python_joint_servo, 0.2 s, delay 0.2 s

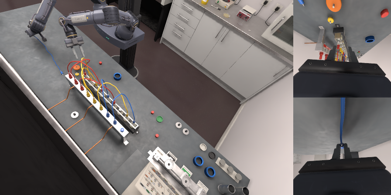R joints -6 67 -5 63 -69 68 -61, 647 -300 46, 15 -69 -70, 98 21 -1, 11. L joints 8 54 41 88 -89 100 -47, 545 222 156, 17 68 -71, -97 24 0, 35. Torso joints 521. Base. Camera 900 991 956, -49 -24 -84, -67 72 18
right.servo_j([-0.108, 1.166, -0.083, 1.091, -1.209, 1.187, -1.057])
right.gripper.move(0.011)
left.servo_j([0.133, 0.941, 0.711, 1.536, -1.553, 1.739, -0.821])
left.gripper.move(0.035)
torso.move(0.521)
base.move(0.000, 0.000, 0.000)

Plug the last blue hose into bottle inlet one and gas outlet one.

right.servo_j([-0.109, 1.165, -0.083, 1.092, -1.208, 1.188, -1.057])
right.gripper.move(0.000)
left.servo_j([-0.037, 1.213, 0.659, 1.071, -1.674, 1.702, -1.039])
